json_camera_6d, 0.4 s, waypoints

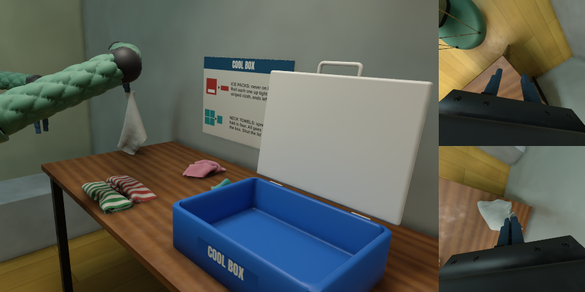R -463 -285 1651, 0 72 69, 28 -67 69, 3. L -825 -75 1528, -4 96 27, 17 -26 95, 41. Camera 525, 3 -96 -27
{"right": {"position": [-0.463, -0.285, 1.651], "rotation": [-0.960, -0.192, 0.206, 0.281, -0.665, 0.691], "gripper": 0.003}, "left": {"position": [-0.825, -0.075, 1.528], "rotation": [-0.985, -0.082, 0.153, 0.169, -0.259, 0.951], "gripper": 0.041}}

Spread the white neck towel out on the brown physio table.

{"right": {"position": [-0.467, -0.266, 1.609], "rotation": [-0.960, -0.191, 0.203, 0.279, -0.663, 0.695], "gripper": 0.000}, "left": {"position": [-0.826, -0.076, 1.527], "rotation": [-0.985, -0.082, 0.153, 0.169, -0.260, 0.951], "gripper": 0.041}}
